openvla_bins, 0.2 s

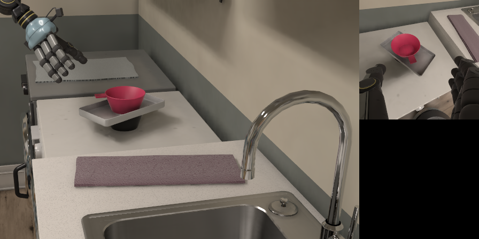R -336 -173 1756, 69 71 12, -15 30 -94, 152, tips 0 -90 176, 30 88 178, 0 88 178, -30 88 178. Camera 730, 3 -93 -38

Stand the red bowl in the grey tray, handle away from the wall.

done
